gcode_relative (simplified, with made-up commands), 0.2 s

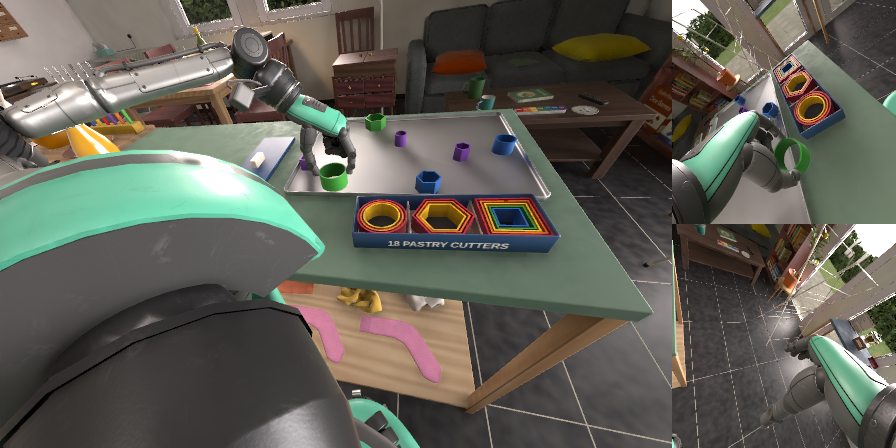R 461 -259 366, -1 0 -100, 100 0 -1, 96, tips 15 -12 123, 21 106 124, 4 106 125, -13 107 122, -28 104 102. L 309 441 95, -1 0 -100, -77 64 0, 32, tips 15 -13 124, 15 -78 125, 6 -44 65, -9 -41 58, -21 -40 52. Base. Head 57 40. Camera 118 72 355, 30 64 -70, 83 -54 -14

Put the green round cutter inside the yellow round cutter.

T2 G91 G1 X7.0 Y-36.5 Z-0.4 A-0.4 B-0.1 C-7.3 S17.9
T2 M100 (middle) 0.0 -1.0 0.0
T2 M100 (ring) -1.0 -0.7 -1.3
